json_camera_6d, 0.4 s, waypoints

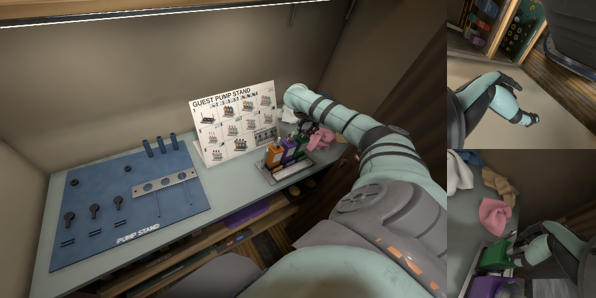R 342 -72 751, -2 68 74, 100 -2 4, 27, tips 14 19 105, 20 58 105, 5 59 106. L -302 758 481, 4 96 27, 42 23 -88, 39, tips 13 -4 104, 12 -75 105, 6 -36 62. Base. Head -31 46. Camera 1483, 2 -67 -74
{"right": {"position": [0.342, -0.072, 0.751], "rotation": [-0.046, -0.737, 0.675, 0.999, -0.022, 0.043], "gripper": 0.027, "thumb": [0.014, 0.019, 0.105], "index": [0.020, 0.058, 0.105], "middle": [0.005, 0.059, 0.106]}, "left": {"position": [-0.302, 0.758, 0.481], "rotation": [0.908, -0.145, 0.394, 0.418, 0.229, -0.879], "gripper": 0.039, "thumb": [0.013, -0.004, 0.104], "index": [0.012, -0.075, 0.105], "middle": [0.006, -0.036, 0.062]}, "base": [0.000, 0.000, 0.000], "head": [-0.548, 0.803]}

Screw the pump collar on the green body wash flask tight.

{"right": {"position": [0.342, -0.072, 0.751], "rotation": [-0.096, -0.734, 0.673, 0.995, -0.059, 0.077], "gripper": 0.031, "thumb": [0.014, 0.018, 0.105], "index": [0.020, 0.060, 0.106], "middle": [0.005, 0.062, 0.106]}, "left": {"position": [-0.302, 0.758, 0.481], "rotation": [0.908, -0.146, 0.393, 0.417, 0.229, -0.880], "gripper": 0.039, "thumb": [0.013, -0.004, 0.104], "index": [0.012, -0.075, 0.105], "middle": [0.006, -0.036, 0.062]}, "base": [0.000, 0.000, -0.001], "head": [-0.547, 0.803]}
